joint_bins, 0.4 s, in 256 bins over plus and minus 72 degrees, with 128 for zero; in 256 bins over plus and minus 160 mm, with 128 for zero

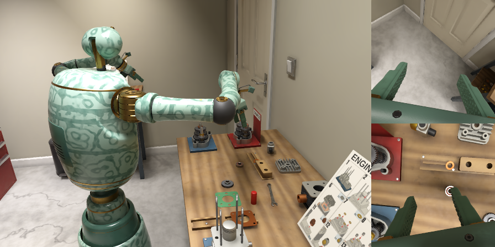R joints 94 58 -79 101 109 -109 -84, 549 -334 198, 26 -9 -96, -31 -95 0, 54. L joints 46 96 -23 126 -123 72 16, 483 413 306, 70 -3 -72, -4 -100 0, 79. Torso joints 297. Base. Camera -406 -1128 691, 58 72 -37, 76 -64 -6

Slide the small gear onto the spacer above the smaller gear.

112 151 132 149 117 147 102 126 128 128 128 128 128 128 128 182 128 128 128 128
